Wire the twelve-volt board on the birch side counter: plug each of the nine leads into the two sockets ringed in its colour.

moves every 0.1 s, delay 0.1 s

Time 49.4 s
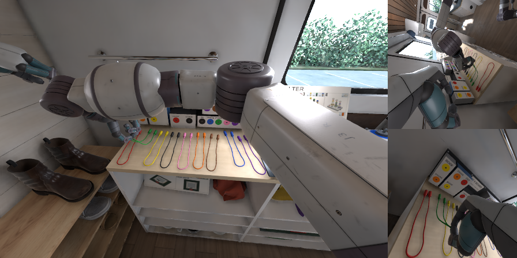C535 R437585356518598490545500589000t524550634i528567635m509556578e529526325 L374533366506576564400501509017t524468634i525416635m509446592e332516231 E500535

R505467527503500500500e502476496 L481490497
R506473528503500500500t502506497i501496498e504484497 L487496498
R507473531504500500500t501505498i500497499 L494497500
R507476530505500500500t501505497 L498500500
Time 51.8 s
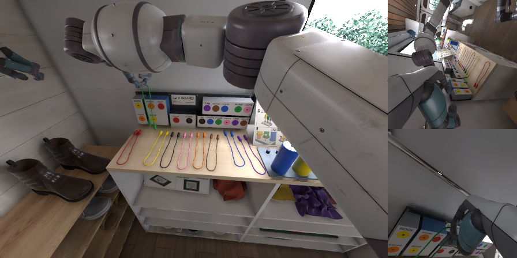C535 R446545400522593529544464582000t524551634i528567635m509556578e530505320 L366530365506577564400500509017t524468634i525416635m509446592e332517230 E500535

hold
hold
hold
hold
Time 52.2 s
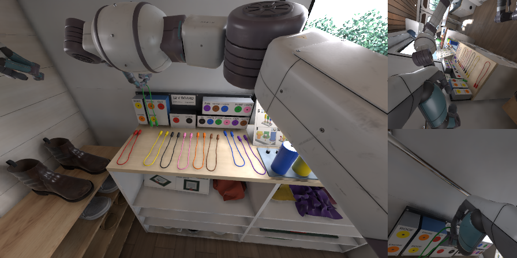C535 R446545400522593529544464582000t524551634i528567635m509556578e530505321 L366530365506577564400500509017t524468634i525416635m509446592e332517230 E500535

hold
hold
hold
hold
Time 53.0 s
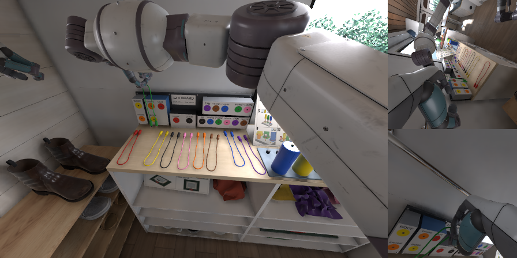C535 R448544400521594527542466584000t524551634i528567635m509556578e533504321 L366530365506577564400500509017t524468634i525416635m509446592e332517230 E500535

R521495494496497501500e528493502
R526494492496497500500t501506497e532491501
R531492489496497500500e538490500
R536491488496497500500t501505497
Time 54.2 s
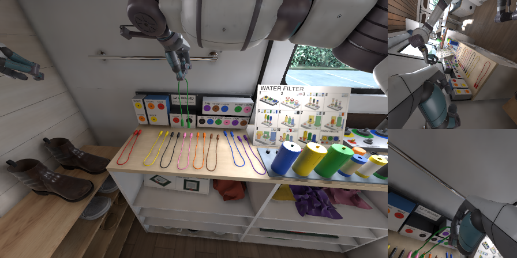C535 R497532383518597517530479593000t523551634i528567635m509556578e589497314 L366530365506577564400500509017t524468634i525416635m509446592e332517230 E500535

R551487483496497499500
R551487483496497500500
R551487483496497500500e547500476
R551487484496498499500e545499474
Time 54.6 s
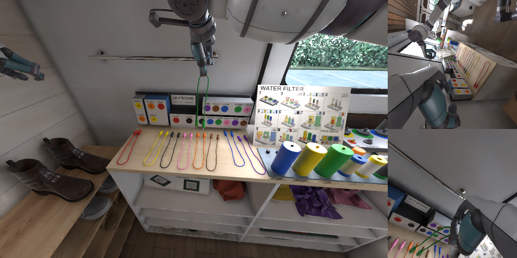C535 R518528375517598513526483595000t524551634i528567635m509556578e609498305 L366530365506577564400500509017t524468634i525416635m509446592e332517230 E500535

R551486483496498499500e542500473
R550487483496497499500e542504472
R549487484496497499500e538504472
R547488485496497499500e536505472
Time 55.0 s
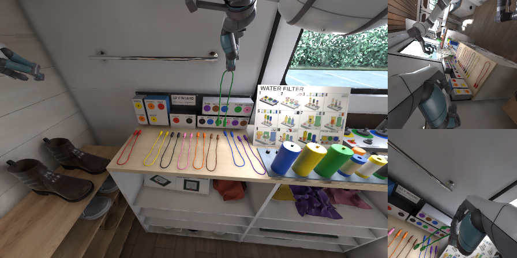C535 R536523369518598510522486597000t524551634i528567635m509556578e622498297 L366530365506577564400500509017t524468634i525416635m509446592e332517230 E500535

R543490486496497500500e531506474
R538490488496497500500t502509495i501492496e526506477
R532492490496497499500t502510494i501491495e521504480
R526493492496497499500t502511494
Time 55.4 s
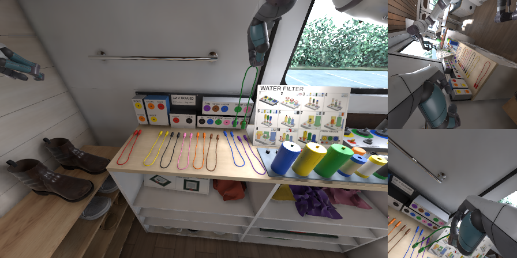C535 R554518363518598505517492598000t523551634i528567635m509556578e638501284 L366530365506577564400500509017t524468634i525416635m509446592e332517230 E500535

R520494493496497499500t502510494i502492496
R516496495496498499500t501507496i501495497
R510497497497498499500t501506497i501496498
R506499499497497499500
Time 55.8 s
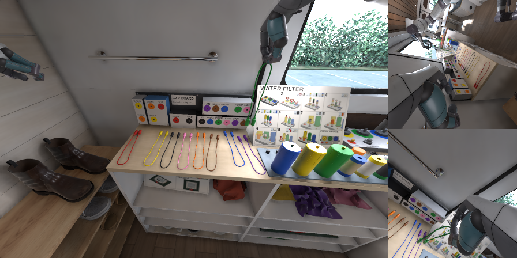C535 R561517360519598501513496599000t524551634i528567635m509556578e642502280 L366530365506577564400500509017t524468634i525416635m509446592e332517230 E500535

R503499500497497499500
R501500501497497499500
R499500500498498499500
hold
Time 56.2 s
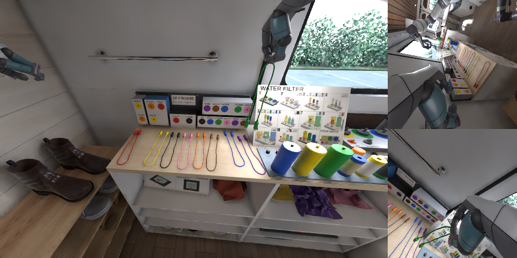C535 R562516360521598498509500600000t524551634i528567635m509556578e642502280 L366530365506577564400500509017t524468634i525416635m509446592e332517230 E500535

R500500500
hold
hold
hold
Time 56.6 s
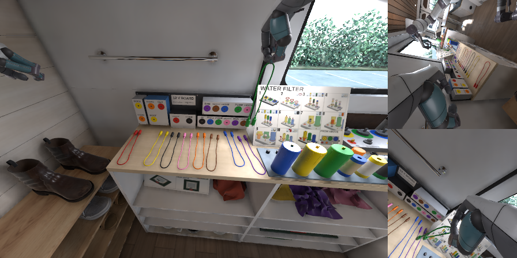C535 R562516360521598498509500600000t524551634i528567635m509556578e642502280 L366530365506577564400500509017t524468634i525416635m509446592e332517230 E500535

hold
hold
hold
hold
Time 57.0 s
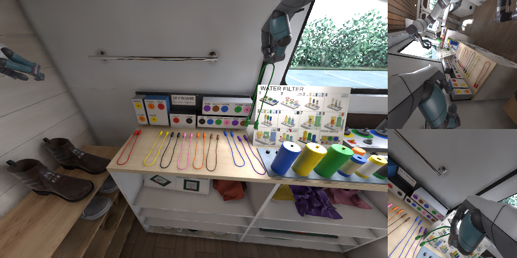C535 R562516360521598498509500600000t524551634i528567635m509556578e642502280 L366530365506577564400500509017t524468634i525416635m509446592e332517230 E500535

hold
L507506498499502500500t500499499i500501499
L516513496498504500500t500495498i500504498m500500499
L524521495496506500500t500499500i500501500m500500501
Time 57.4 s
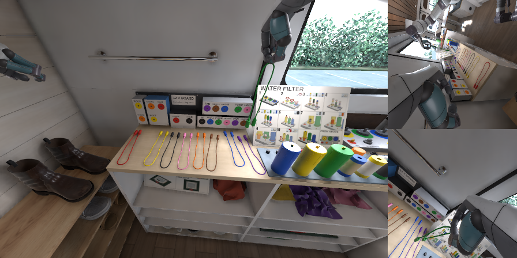C535 R562516360521598498509500600000t524551634i528567635m509556578e642502280 L368532365507577563401500510016t524468633i526416635m509446592e332517230 E500535

L528524494495506501500t500496499i500503499m500500498
L534529493494508501500t501494498i501506498m500501496
L538533492494509501500t501491497i502508497
L540535491494509501500t500503501i500498501m500500502
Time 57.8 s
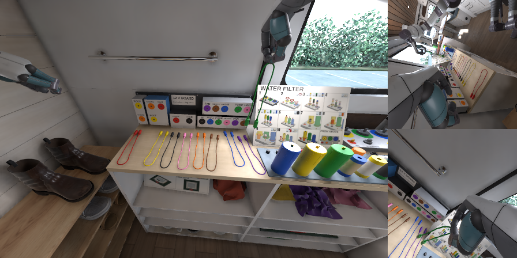C535 R562516360521598498509500600000t524551634i528567635m509556578e642502280 L380543362511581557402500520007t525462631i526422633m509446589e332517232 E500535

L540535491493509501500i499494503
L541534490493510502500
L541535491494510502500i499498501
L541534491494509502500
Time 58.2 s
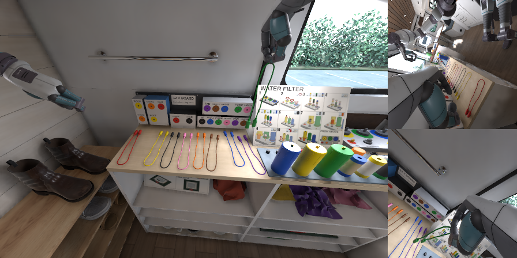C535 R562516360521598498509500600000t524551634i528567635m509556578e641502280 L399559357516587546406499534013t525466633i526418635m509446592e335514239 E500535

L541534491494509502500
L541534491494510502500
L541535491494510502500
R500500500 L541534491494509503500
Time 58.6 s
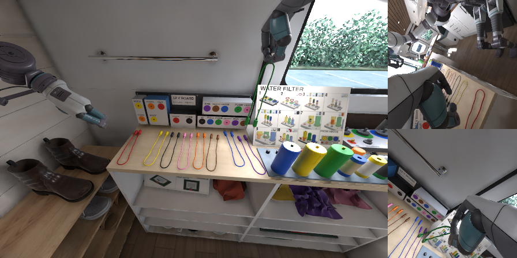C535 R562516360521598498509500600000t524551634i528567635m509556578e642502280 L414571353519591538411500545014t524466633i526418635m509446592e337511246 E500535

L542535490494509503500
L542534491494509503500
L541535491494510503500
L541534491495510503500
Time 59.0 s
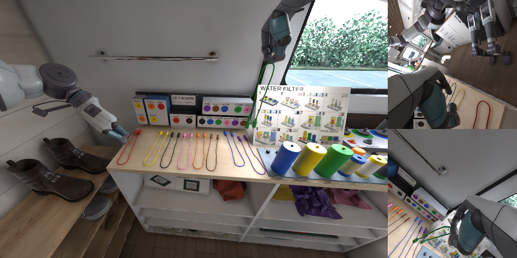C535 R562516360521598498509500600000t524551634i528567635m509556578e642502280 L431586349518594527417500556014t524466633i526418635m509446592e344507259 E500535

L541534491495509503500
L537530491496508503500
L532526493496507503500e524495532
L523519495497505502500
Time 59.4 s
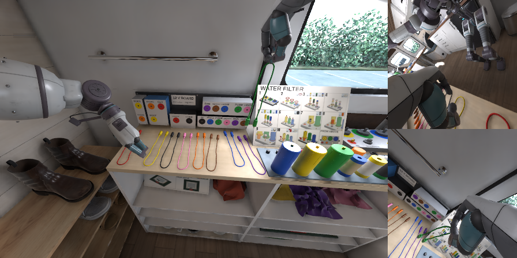C535 R562516360521598498509500600000t524551634i528567635m509556578e641502280 L446599344517597519425500566014t524466633i526418635m509446592e353505274 E500535

L516514496498504502500
L512510497499503501500e506507511
L512509497499503501500e503513510
L507507498e500513506
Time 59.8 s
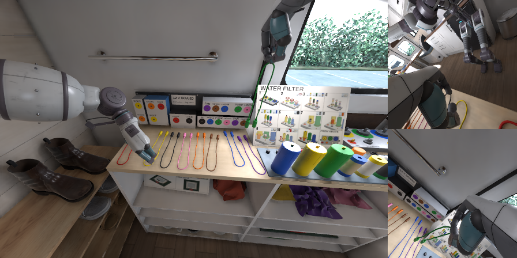C535 R562516360521598498509500600000t524551634i528567635m509556578e641502280 L454605342515598515429500570014t524466633i526418635m509446592e360506283 E500535

hold
hold
L500499500
hold
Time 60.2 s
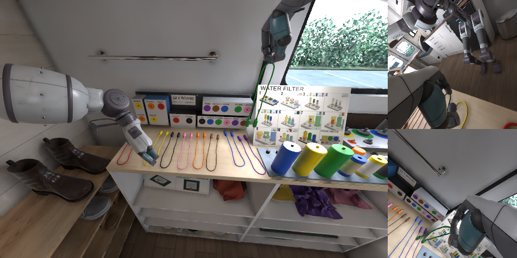C535 R562516360521598498509500600000t524551634i528567635m509556578e641502280 L455606342515598514429500571014t524466633i526418635m509446592e360508284 E500535

hold
hold
hold
hold
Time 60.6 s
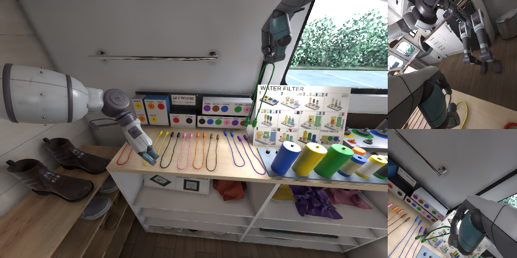C535 R562516360521598498509500600000t524551634i528567635m509556578e642502280 L455606342515598514429500571014t524466633i526418635m509446592e360508284 E500535

hold
hold
hold
L500493500500497500500
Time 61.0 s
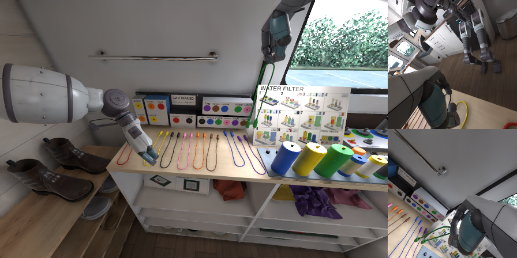C535 R562516360521598498509500600000t524551634i528567635m509556578e641502280 L455606342515598515429500571014t524466633i526418635m509446592e360508284 E500535

L500485500500494500500
L501476502500489500500
L502472506500485500500
L503475513500482500500
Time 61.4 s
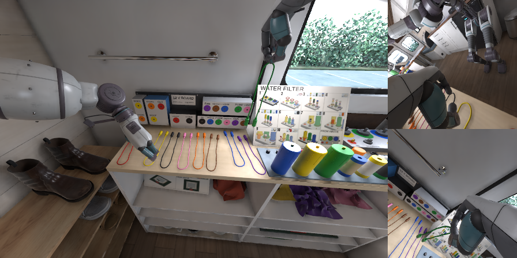C535 R562516360521598498509500600000t524551634i528567635m509556578e642502280 L455598344512598516420500560014t524466633i526418635m509446592e358504280 E500535

L504484520500481499500
L505497527500481499500
L506508532500481500500e504507509
L505518533501481500500e506508512
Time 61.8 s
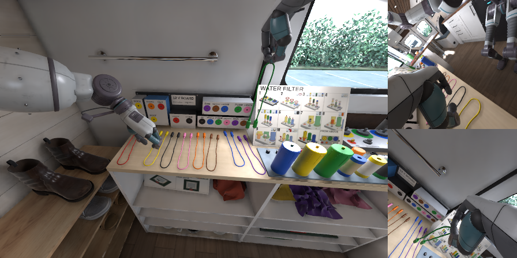C535 R562516360521598498509500600000t524551634i528567635m509556578e642502280 L456594352508598518408500540014t524466633i526418635m509446592e358501279 E500535

L504524532501481500500e508509514
L503523527501484499500e506510512
L503521521501487499500e503514510
L502515514501491500500e501510506
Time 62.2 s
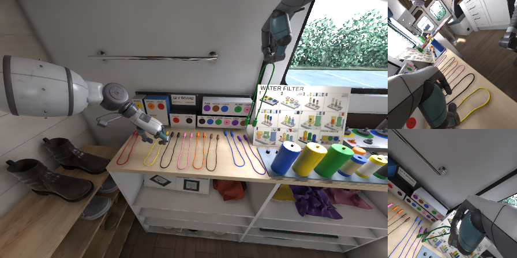C535 R562516360521598498509500600000t524551634i528567635m509556578e641502280 L458603364503598519401500516014t524466633i526418635m509446592e361505284 E500535

L501510508501495500500e502504504
L501505503501498500500e501500501
hold
L500500500
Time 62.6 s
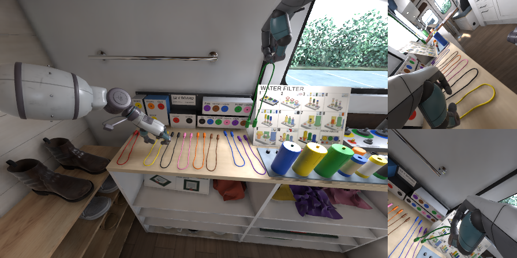C535 R562516360521598498509500600000t524551634i528567635m509556578e641502280 L458606367502598520400500510014t524466633i526418635m509446592e362507286 E500535

hold
hold
hold
hold
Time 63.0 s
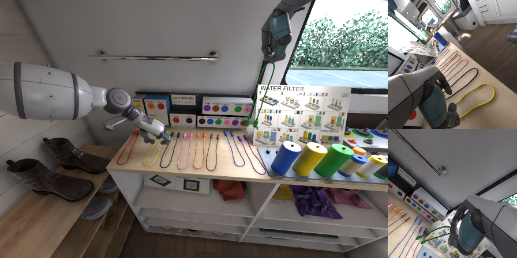C535 R562516360521598498509500600000t524551634i528567635m509556578e641502280 L458606367502598521400500510014t524466633i526418635m509446592e362507286 E500535

hold
hold
hold
hold
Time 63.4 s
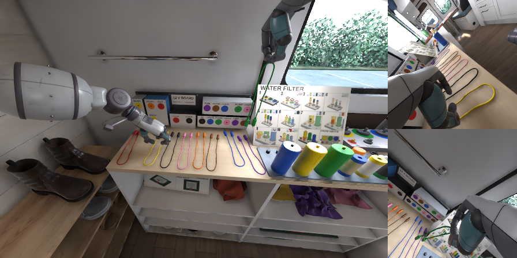C535 R562516360521598498509500600000t524551634i528567635m509556578e641502280 L458606367502598521400500510014t524466633i526418635m509446592e362507286 E500535

hold
L500500496500502500500
L499501490500506500500
L497501483500511500500
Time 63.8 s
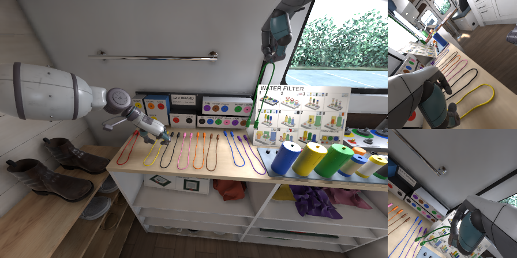C535 R562516360521598498509500600000t524551634i528567635m509556578e641502280 L458606366502598521401500511014t524466633i526418635m509446592e362507286 E500535

L496501477500514500500
L496500472500517500500
L496500470500518500500
L496501471499518500500
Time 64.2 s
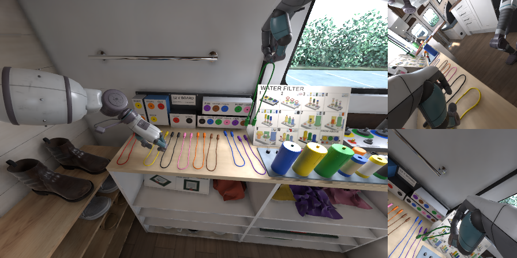C535 R562516360521598498509500600000t524551634i528567635m509556578e642502280 L457606355507598520406500535014t524466633i526418635m509446592e357512282 E500535

L496501473499517500500
L497501479499514501500
L498501484499510501500
L499500489499507500500
